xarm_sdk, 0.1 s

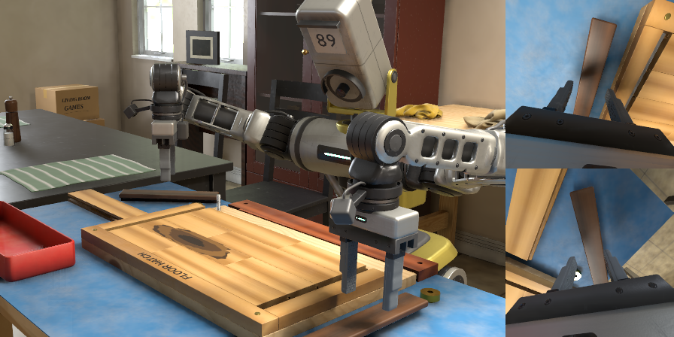R 343 -292 930, 0 0 -100, -74 -67 0, 50. L 527 380 919, 0 0 -100, -7 -100 0, 60. Base. Camera 1226 860 1287, -69 -69 -23, -71 70 1
right.set_servo_cartesian([343.0, -292.0, 930.1, 180.0, 0.0, -47.7])
right.set_gripper_position(386)
left.set_servo_cartesian([527.2, 380.2, 918.9, 179.9, -0.1, -3.9])
left.set_gripper_position(464)
base.move(0.0, 0.0, 0.0)

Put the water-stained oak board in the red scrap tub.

right.set_servo_cartesian([364.9, -275.7, 935.1, 180.0, 0.0, -42.2])
left.set_servo_cartesian([529.4, 373.9, 930.9, 180.0, -0.1, -4.0])
left.set_gripper_position(386)
base.move(-0.2, 0.0, 0.0)
